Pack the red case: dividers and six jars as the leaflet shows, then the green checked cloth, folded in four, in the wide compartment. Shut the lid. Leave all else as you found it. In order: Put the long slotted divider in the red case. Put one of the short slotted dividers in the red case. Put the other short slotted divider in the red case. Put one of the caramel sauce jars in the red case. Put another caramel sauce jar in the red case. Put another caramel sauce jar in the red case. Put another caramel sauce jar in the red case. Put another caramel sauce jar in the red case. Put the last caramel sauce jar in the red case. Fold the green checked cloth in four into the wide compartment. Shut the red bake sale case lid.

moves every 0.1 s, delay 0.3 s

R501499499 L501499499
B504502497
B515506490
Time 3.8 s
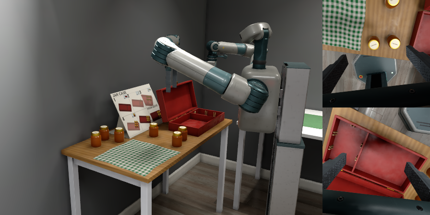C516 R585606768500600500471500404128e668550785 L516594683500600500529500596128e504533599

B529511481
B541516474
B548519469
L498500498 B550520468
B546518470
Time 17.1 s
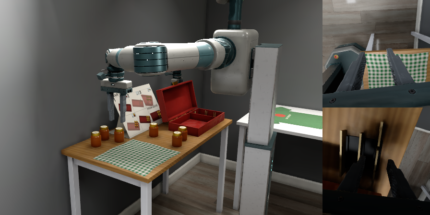C516 R532650846500600500543500590048e587548790 L454604568500600500411500546046e492529492

L501499499
hold
R500503499500500500493
R500510500
R500520500500500500490
R501528500
R501531499
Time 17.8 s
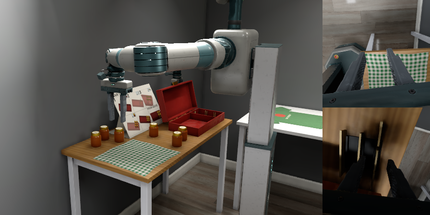C516 R532650846500600500543500590041e586548790 L454604568500600500411500546046e492529492

R501530499
R501526499
R501522499
R501516499
R501509499
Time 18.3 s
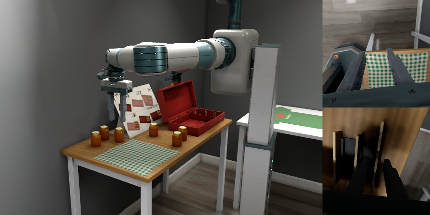C516 R532661846500600500543500590031e581557787 L454604568500600500411500546046e492529492

hold
R501500499
hold
R501499499500500500468
hold
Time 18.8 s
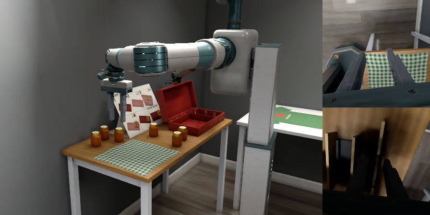C516 R532668847500600500543500590031e576563784 L454604568500600500411500546046e492529492

hold
hold
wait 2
R496490501
R490481504
R485468506
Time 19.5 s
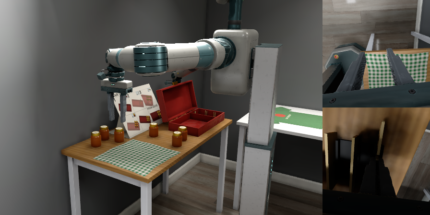C516 R532668847500600500543500590004e576563783 L454604568500600500411500546046e492529492

R484461507501498500500
R485457508504492500500
R489457510506485501500
R498452515508481502500e526459517
R508446520507480502500
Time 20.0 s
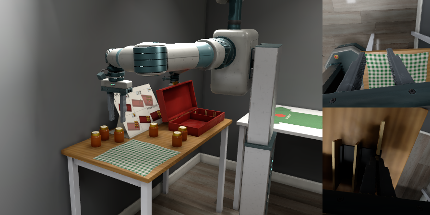C516 R527658849500600500542500591004e572560783 L454604568500600500411500546046e492529492

R517439522504485501500
R523435521500491500500
R528432518498498499500
R532432513497501498500
R538434503497503498500
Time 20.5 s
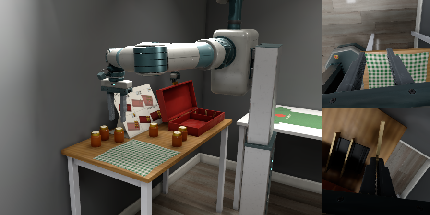C516 R527640856497600509521492598004e582544789 L454604568500600500411500546046e492529492

R543438492497503498500
R549445480497504498500
R552452469498504498500
R553460460498504499500
R553465455499504499500
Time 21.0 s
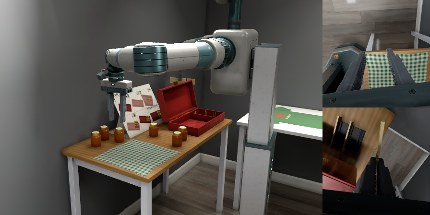C516 R542611860499600506520495598004e596530793 L454604568500600500411500546046e492529492

R552469451499504500500
R552474449499505499500
R551487446498506499500
R548501445498507499500
R540523446497507500500
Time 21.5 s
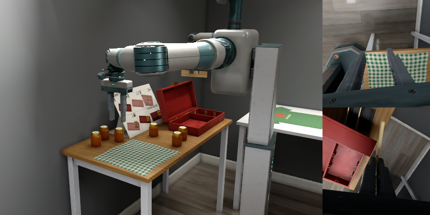C516 R563595844500600505526495596004e629526791 L454604568500600500411500546046e492529492

R530540449498508500500e541524480
R520555455497508500500e531521484
R513563460498508501500
R509567465498508501500
R507569467498508501500
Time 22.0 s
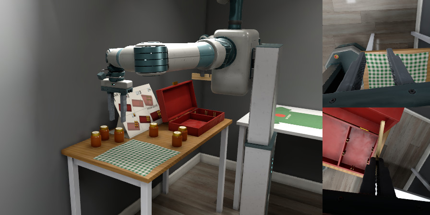C516 R580601823501600504535496594004e654535783 L454604568500600500411500546046e492529492

R506570471498509501500
R504569476498510501500
R502565482499510501500
R501558488499508501500
R501547493500505501500
